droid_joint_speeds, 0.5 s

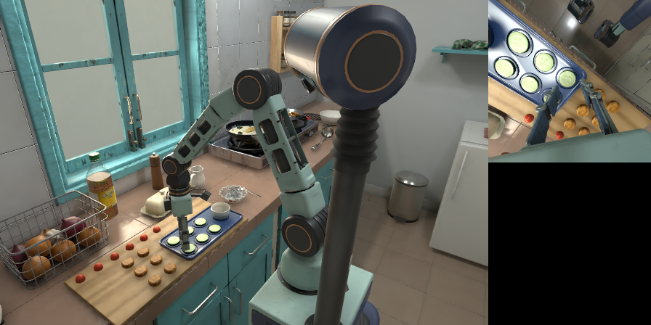R joints 7 22 13 118 -8 41 -42, 448 33 71, 0 0 -100, -80 60 0, 49. Torso joints 319. Base. Camera -209 618 750, 52 -74 -42, -82 -58 0

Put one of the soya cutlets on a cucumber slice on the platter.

[-0.31, 0.23, 0.02, -0.36, -0.06, 0.13, 0.34, 0.65, 0.000, 0.000, 0.000, 0.000]
